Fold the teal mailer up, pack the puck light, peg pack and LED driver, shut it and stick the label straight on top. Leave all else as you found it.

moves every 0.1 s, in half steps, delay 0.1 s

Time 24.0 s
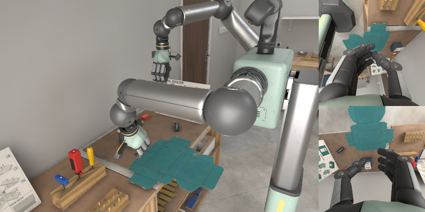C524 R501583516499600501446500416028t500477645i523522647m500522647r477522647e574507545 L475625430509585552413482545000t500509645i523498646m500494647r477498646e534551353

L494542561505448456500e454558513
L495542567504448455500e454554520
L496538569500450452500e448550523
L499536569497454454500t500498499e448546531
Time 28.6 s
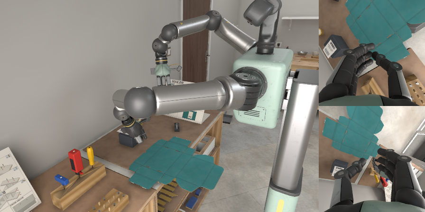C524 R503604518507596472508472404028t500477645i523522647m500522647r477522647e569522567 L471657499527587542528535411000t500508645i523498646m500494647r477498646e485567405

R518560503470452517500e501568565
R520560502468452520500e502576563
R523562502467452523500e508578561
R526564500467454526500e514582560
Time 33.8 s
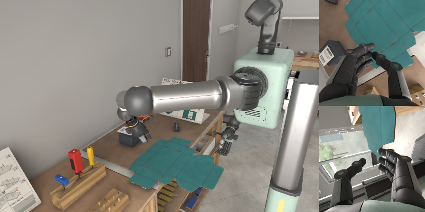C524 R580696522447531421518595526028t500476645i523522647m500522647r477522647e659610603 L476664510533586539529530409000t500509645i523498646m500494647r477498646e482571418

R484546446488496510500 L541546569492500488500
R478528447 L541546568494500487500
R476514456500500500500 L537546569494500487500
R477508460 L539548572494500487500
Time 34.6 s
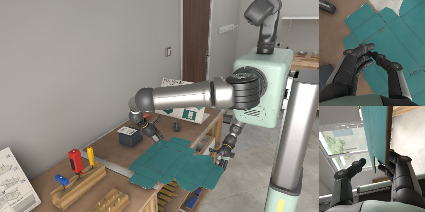C524 R573709505448517416509599514028t500476645i523522647m500522647r477522647e648631591 L492683540549582530533514407000t500509645i523498646m500494647r477498646e486586456

hold
R499498498 L501498497
hold
hold
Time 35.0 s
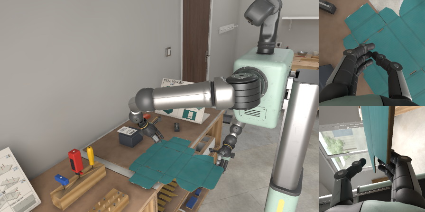C524 R573708504448517416509598515028t500476645i523522647m500522647r477522647e648631591 L492683539549582530533514407000t500509645i523498646m500494647r477498646e486586456

R500500500 L500500496
hold
hold
hold
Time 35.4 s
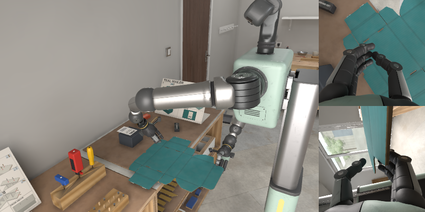C524 R572709505448517416509599515028t500476645i523522647m500522647r477522647e648631591 L492684539549582530533514407000t500509645i523498646m500494647r477498646e486586456

Rt500501501i500498500m500498500r500498500
Rt500504501i500495500m500495500r500495500 L502498499
Rt500504500i500494500m500494500
Rt500505500i500494500m500494500r500494500
Rt500506500i500494500m500494500r500494500
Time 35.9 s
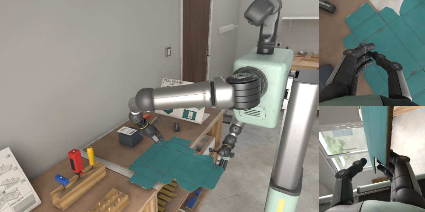C524 R572709505448517416509599515022t500479645i523519647m500519647r477519647e648631591 L492684539549582530533514407000t500509645i523498646m500494647r477498646e486587456

Ri500494500m500494500r500494500
Rt500505500i500494500m500494500r500494500
Rt500506500i500494500m500494500r500494500
Rt500506500i500494500m500494500r500494500
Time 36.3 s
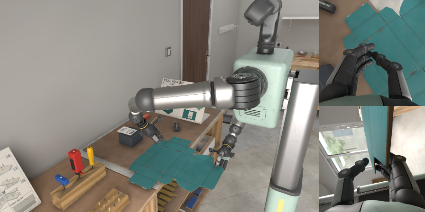C524 R572709505448517416509599515010t500484645i523512647m500512647r477512647e648631591 L492684539549582530533514407000t500509645i523498646m500494647r477498646e486586456

Rt500506500i500494500m500494500r500494500
Rt500506500r500495500
Rt500502499i500498499m500498499r500498499
Rt500505497i500497498m500497498r500497498
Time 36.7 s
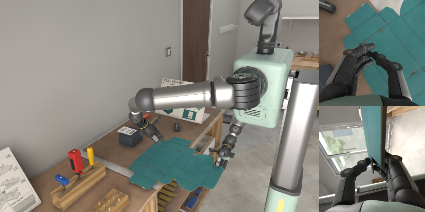C524 R572709505448517416509599515000t500489646i523507648m500507648r477507648e648631591 L492684539549582530533514407000t500509645i523498646m500494647r477498646e486586456

Rt500508495i500496497m500495497r500496497
Rt500510495i500495497r500495497
Ri500495498r500495498
Rm500495498
hold
R502498496
hold
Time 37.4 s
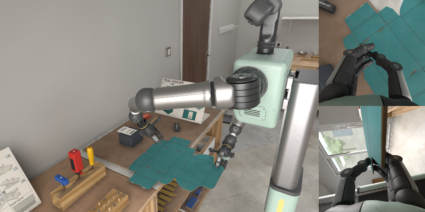C524 R572709505448517416509599515000t500490645i523506646m500506647r477506646e648631591 L492684539549582530533514407000t500509645i523498646m500494647r477498646e486586456

hold
hold
R498498478500514500500 L501508497
R495496458500526500500 L501518497
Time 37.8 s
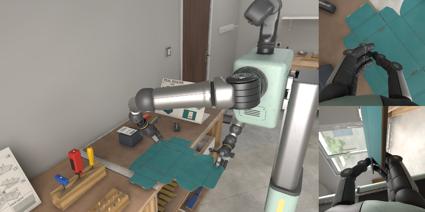C524 R572708504447517417509598515000t500490645i523506647m500506647r477506646e648631591 L492684539549582530533514407000t500509645i523498646m500494647r477498646e486586456

R490496452500530500500 L503522498
R486496452500530500500 L501522497
R481498455500532500500 L501524497
R479498459502532499500 L501524497
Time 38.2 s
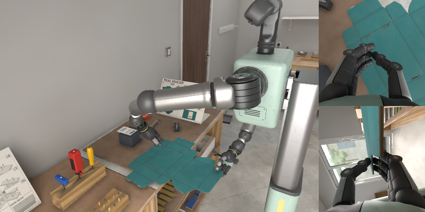C524 R569708494430517431512599512000t500490645i523506647m500506647r477506646e655636583 L492689539549582530533514407000t500509645i523498646m500494647r477498646e487589458

R477498460502530499500 L502522499
R477500465500528500500 L502522499e508508512
R484500479500520500500 L503526498
L501526497
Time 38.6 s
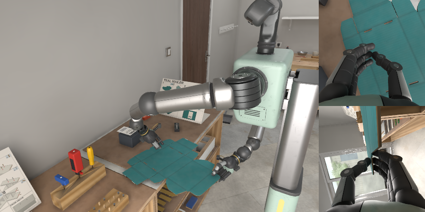C524 R564708487417517447515599509000t500490645i523506647m500506647r477506646e659643571 L492695539549582530533514407000t500509645i523498646m500494647r477498646e489592460

L502528499
L501526502
L502516499
hold
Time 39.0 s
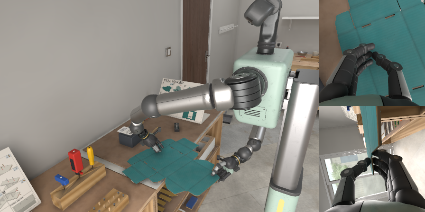C524 R564708487416517448515598509000t500490645i523506647m500506647r477506646e660644569 L492701539549582530533515407000t500509645i523498646m500494647r477498645e491597463

hold
R497454502477486491500
R493408507456474483500
R486394519449482480500
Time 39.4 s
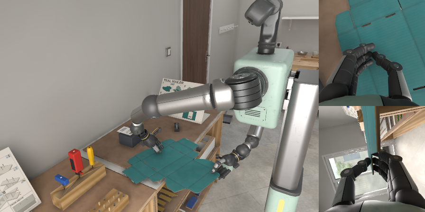C524 R563701487421515441519598499000t500490644i523506647m500506647r477506647e659642572 L492701539549582530533515407000t500509645i523498646m500494647r477498646e491597462

R480394525449496476500
R472400530448502474500
R464404537449502476500
R456410547452502474500
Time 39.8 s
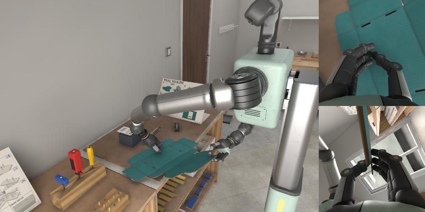C524 R559679492425504434537585464000t500490644i523506646m500506647r477507647e660634583 L492701539549582530533515407000t500509645i523498646m500494647r477498645e491596462

R448416557455502470500
R443426563458502468500
R440434567459500465500
R434442571457500466500
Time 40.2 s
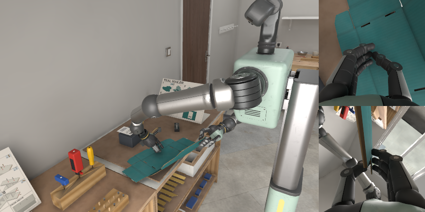C524 R547660506425501434556553437000t500490645i523507647m500506647r477506647e659626592 L492701539549582530533515407000t500509645i523498646m500494647r477497646e491596462

R431452575457500466500
R431464577459500465500
R429474578459500465500
R428486581459500465500
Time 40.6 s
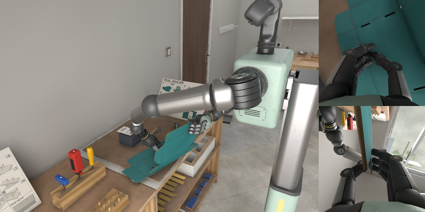C524 R534653521425500434565519426000t500490645i523507647m500506647r477506647e655623596 L492701539549582530533515407000t500509645i523498646m500494647r477497646e491596462

R428496581459500465500
R428508581460502464500
R435514573462502467500
R461510544475500480500 Lt500498499
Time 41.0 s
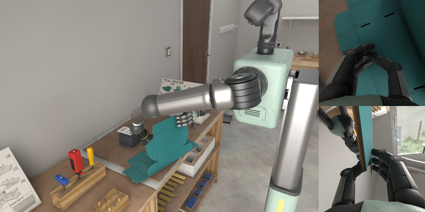C524 R518653539425500434564478427000t500490645i523507647m500506647r477506647e646624597 L492701539549582530533515407000t500509645i523498646m500494647r477498646e491596462

R488502515
hold
hold
L464486466m500502499
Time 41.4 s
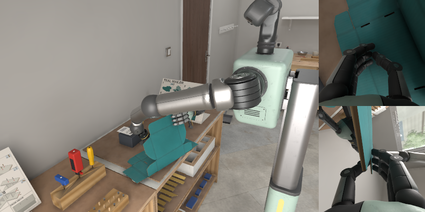C524 R514653542425500434563469429000t500490645i523507647m500506647r477506647e642626597 L492701539549582530533515407000t500509645i523498646m500494647r477498646e491596462

L424472437t500504500i500493501m500496499r500493501
L406462427t500515501i500481502m500484500r500481502
R498500497499500498500 L413462427t500522501i500477501m500480500r500476501
R489508509494500494500 L415454426t500520500i500482500m500481500r500478500
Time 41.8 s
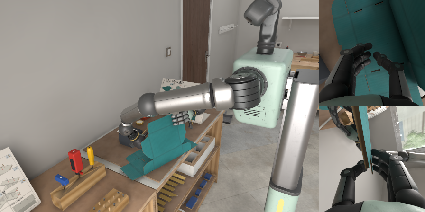C524 R514654543425500434563469429000t500490645i523506646m500506647r477506647e643626597 L476695527549582530533515407011t500515645i523488647m500487647r477488647e488593458

R477520527487500487500 L420448427i500486499m500487499
R459538547474500471500 L423444428e491464489
R444556562466502458500 L429440429
R441574564463502450500 L436432429500498500500
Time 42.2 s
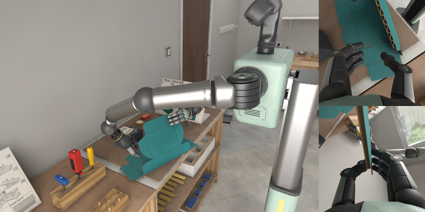C524 R507659551425501434557450435000t500490645i523506647m500506647r477506646e637627596 L458684511549582530533515407042t500531645i523471646m500471646r477470647e485585453

R447582555467502448500 L454428435497494499500
R455580545468506447500i500493497r500497499 L481414441489480502500
R466570536473508451500 L508398450483464506500
R490526511490502480500 L530392457481458507500
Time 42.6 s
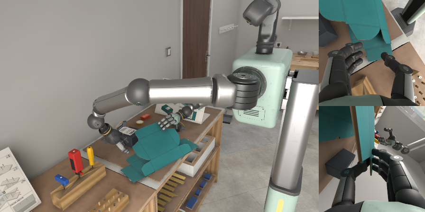C524 R495676564425513435528418451000t500490644i523508647m500506647r477505646e621630594 L450666499544584531543511411044t500532645i523470646m500470646r477470647e481573442

R511478488510498512500 L538392464480460510500e511434391
R532444468524496534500 L554400480480470513500
R546424454530496547500i500491496r500498499 L572414497481480515500
R556422443533496552500 L589428512480490517500
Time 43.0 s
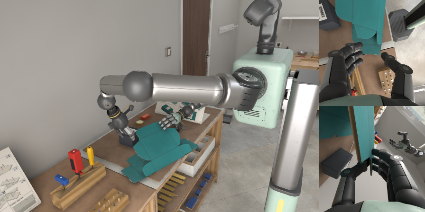C524 R499670560425510434538426445000t500490645i523507647m500506647r477505646e623629594 L459644492528592529565504424044t500532645i523470646m500470646r477470647e483558415

R562426434536496553500 L599438522478498521500
R570438427540498551500 L598452527481500522500
R572448423542500544500i500493497e561476513 L589466531483500518500e504450547
R573462418543500541500 L575482535487502513500e505446563
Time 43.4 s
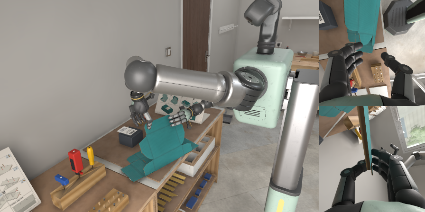C524 R513656545425501434561463430000t500490644i523506646m500506647r477506646e639627596 L479633497512598516567504426044t500532645i523470646m500470646r477470647e485550413

R573472420541500538500 L565496539490502511500e504462569
R544484453524500523500 L560504538492500510500
R515494483508500509500i500495498r500495498 L558504539492500510500
L559504541491500508500
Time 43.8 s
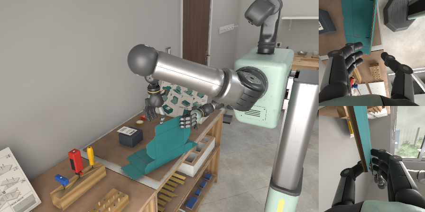C524 R524651532425500434565494425000t500490644i523505646m500506647r477507647e649623598 L493632505503600508566504425044t500532645i523470646m500470646r477470647e486541426

L554504537491500508500
R502498499500498500500 L536502522
L513498506
L502498496
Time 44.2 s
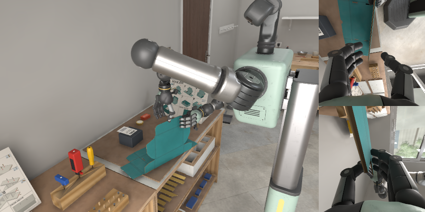C524 R524652532425500434566495425000t500490644i523505646m500506647r477507647e649623598 L502633512498600502566503425044t500532645i523470646m500470646r477470647e488539441

hold
hold
hold
Rt500504498i500498499m500497499r500497499 L500522507500506500500t500497500i500503500m500503500r500504500
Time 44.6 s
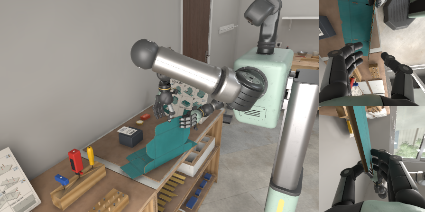C524 R524651531425500434566495425000t500490644i523505646m500506647r477507647e649623598 L502633512498600503566503425044t500532645i523470646m500470646r477470647e488539441

Rt500499500i500499500m500499500r500499500 L500544514500510500500t500495500i500505500m500504500r500505500e498520530
Ri500501500m500501500r500501500 L502546511500508500500m500504500r500505500
L500538504t500495500i500505500m500504500r500505500
R501498497t500499500i500502500m500502500r500501500 L501534497t500495500i500504500m500504500r500505500
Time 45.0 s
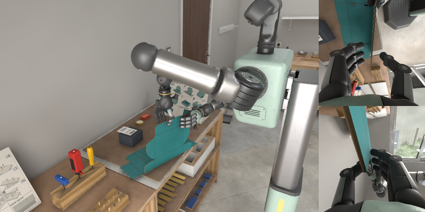C524 R524652532425500434566495425001t500488645i523506646m500507647r477508647e649623598 L502641514499600502562503422037t500528645i523474646m500474646r477474647e487542445

R503498498i500502500r500501500 L502530496t500495500i500504500m500504500r500505500
R518498510t500495500i500506500m500505500r500506500 L503518498t500495500i500504500m500504500r500505500
R538498523t500491500i500510500m500510500r500510499 Lt500495500i500504500m500504500r500505500
R562502538t500489500i500513500m500512500r500512499 Lt500495500i500504500m500504500r500505500
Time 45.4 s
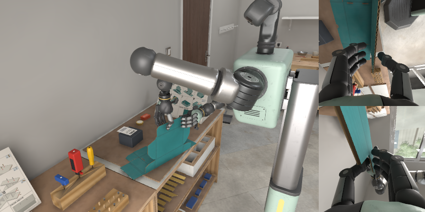C524 R527651534425500434566495425006t500486645i523509646m500510647r477512647e650622598 L502647514499600503562503422027t500523645i523479646m500478646r477480647e486546446

R579506549t500487500i500514500m500513500r500512499 Lt500495500i500504500m500504500r500505500
R586516552502500499500t500487500i500513501m500513500r500511500 Lt500495500i500504500m500504500r500505500
R582528547506500494500t500487500i500513500m500513500r500511500 Lt500495500i500504500m500504500r500505500
R572546539519500478500t500490500i500510500m500510500r500509500 Lt500495500i500504500m500504500r500505500
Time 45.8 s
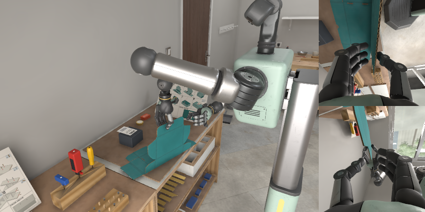C524 R544654544425502434566495425034t500473645i523524647m500525647r477525646e662610601 L502646514498600503562503422018t500518645i523483646m500483646r477486647e486546446

R558556532530498465500t500494500 Lt500495500i500504500m500504500r500505500
R532536517521498473500 Lt500495500i500504500m500504500r500505500
Rt500499500 Lt500495500i500504500m500504500r500505500
Lt500495500i500504500m500504500r500505500
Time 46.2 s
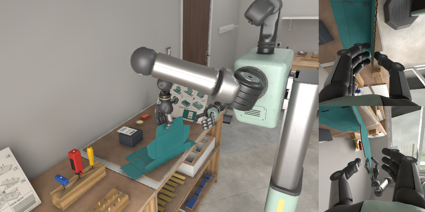C524 R554664551428526436565493424049t500465645i523532646m500533647r477532646e668597604 L502646514499600503562503422008t500513645i523488646m500487646r477491647e486546446

Lt500495500i500505500m500504500r500504500
Lt500500499i500505500m500504500r500501499
Lt500500499i500505500m500504500r500501499
L501498494i500500499m500504500
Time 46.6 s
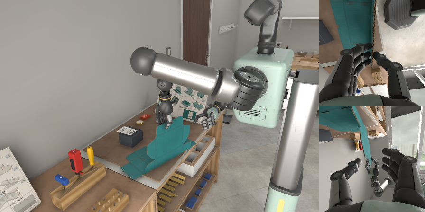C524 R554664551428526436565493424049t500465645i523533646m500533647r477533646e668597605 L502646514499600503562503422002t500511645i523492647m500491646r477493647e486546446

R500498496 Lt500498499i500501499m500499500
Lt500492497i500503499m500501499r500503499
Lt500486495i500507498m500504498r500506498
R501498497 Lt500483492i500509497m500507497r500509496
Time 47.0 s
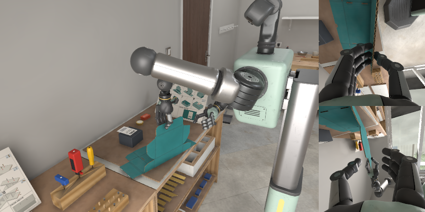C524 R554664550428526436565493424049t500465645i523533646m500533647r477533646e668597604 L502646514499600503562503422000t500511645i523493646m500493646r477494647e486546446

Lt500485493i500509496
L502498492500512500500m500507497r500509496
L503498486500536500500i500509496
L504498483500552500500e502488492
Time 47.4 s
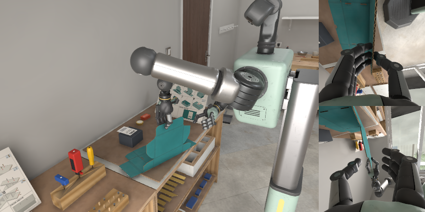C524 R554664550428526436565493424049t500465645i523533646m500533647r477533646e668597605 L502646513499600503556503417000t500509645i523493647m500493646r477495646e486546446

L505500485500556500500i500510496e503486493
L502498492500558500500
R503500501 L495498496500558500500
R505504508494508490500 L490498499500556500500i500513495r500505498
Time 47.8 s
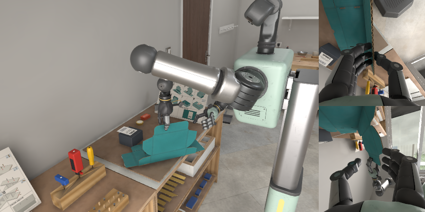C524 R554664550428526436565493424049t500465645i523533646m500533647r477533646e668597604 L503646511499600503517503401000t500510645i523491647m500494646r477497646e486544444

R510508520481524474500 L487500501499556498500
R513510525472532463500 L483500504499556498500e505490508
R516512528469534458500 L480498510500556500500e507488515
R517512530469536458500 L476498522500558500500i500514494m500506498r500503499e507490522
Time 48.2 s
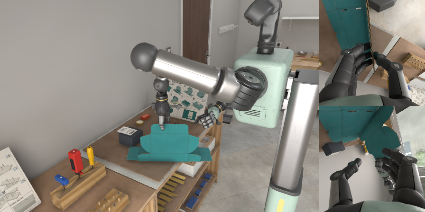C524 R556666556423532444547469417049t500465645i523533646m500533647r477533646e670594604 L499646513501600503474503403000t500510645i523490648m500494646r477498645e487542444

R516512532469536458500 L470500531500558500500i500517492r500501500e509494532
R516512532469536458500 L470500535500560500500i500516493m500504498r500503499e510494538
R514512534469536458500 L474500538500560500500i500520491m500505498e512494542
R515512531469536458500 L478498540502558499500i500518492r500505497e516494547
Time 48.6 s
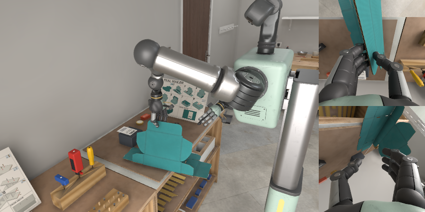C524 R559669564422545457509439421049t500465645i523533646m500533647r477533646e673587605 L493646520503600502436503423000t500510645i523490647m500493646r477497646e489541450

R515512531469536458500 L477498546502558499500i500513493r500509495
R513512532469536458500 L476496551501558502500
R513512532469536458500 L474500557501558502500
R511512529469534458500 L479502556502556499500
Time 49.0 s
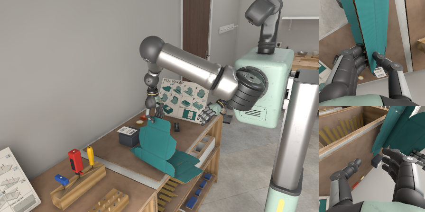C524 R562673571428559465468426441049t500465645i523533646m500533647r477533646e673581606 L488646531503600501410503457000t500509644i523490647m500493646r477496646e493539461

R508514523468534457500 L489504554502558499500t500488495i500515494m500507497r500510495e521518555
R502518499476534466500 L500504548503558501500
R493524467490534480500 L509502544503558501500e524514549
R488528441500532488500 L512498530503544501500e517512534
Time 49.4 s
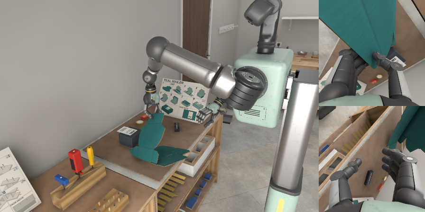C524 R563677574437571470436430469049t500465645i523533646m500533647r477533646e672582606 L486646543504600499400504499000t500509644i523489647m500492647r477496646e498541474

R485530429504532491500 L510498512503522501500e505512516
R480530425504532491500 Li500516493r500511494e499506503
R480530425502532492500
R479530426502532492500 L502500499
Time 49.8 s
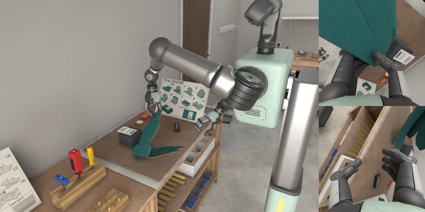C524 R559684559437576486425435486049t500465645i523533646m500533647r477533646e669598604 L488646546503600499401503513000t500509644i523490647m500492647r477496646e500543478

R480532425504532491500e470610453
R479530426504532491500
R480530427504532491500
R487524442502524492500e480594420
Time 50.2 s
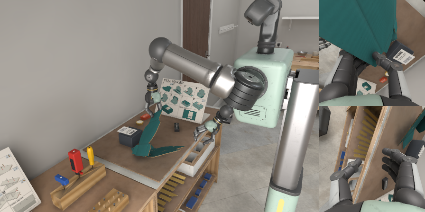C524 R554691544440580502420440504049t500465645i523533646m500533647r477533646e663621593 L488646546503600499401503513000t500509644i523490647m500492647r477496646e501543478

R497512469501512494500e491548453
hold
R501500502
hold
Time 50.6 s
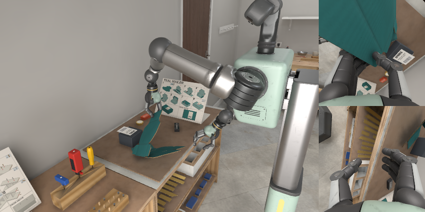C524 R554694538444582507418443511049t500465645i523533646m500533647r477533646e661634583 L488646546503600499401503513000t500509644i523490647m500492647r477496646e501543478

Lt500488495r500512493
L498498494503502498500
L490488480513496501500
L478476466525488505500
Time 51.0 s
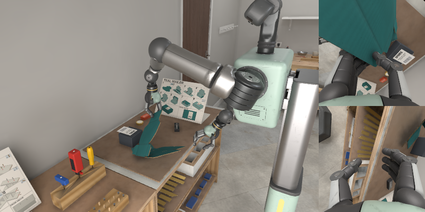C524 R554694539443582507419443510049t500465645i523533646m500533647r477533646e661634583 L487646546503600500401503512000t500509644i523490647m500493647r477497646e500543478

L474470455530484507500
L474470452530484507500
L474476452529484505500
L475482454527486504500
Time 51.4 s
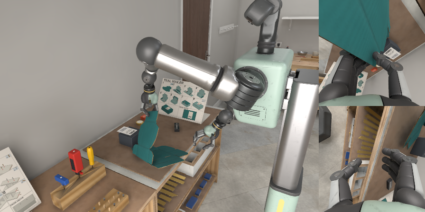C524 R553694538443582507419443510049t500465645i523533646m500533647r477533646e661634583 L481640537496598521400496499000t500510645i523491647m500493646r477497646e491539455

L474486452525486503500
L476488451525486503500
L475494450524486501500t500488495m500505497r500513492
L477500449523486499500e496524405
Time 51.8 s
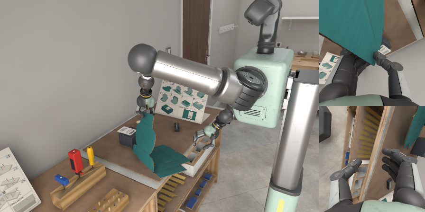C524 R553694539443582507419443510049t500465645i523533646m500533647r477533646e661633583 L475637527490592538401495487000t500510645i523492646m500494646r477497646e486542433

L477506448523486499500i500512495m500504498
L479508449522486500500e504546405
L488514448522490500500e508560405
L497516450523494502500i500510496m500503499e516556407
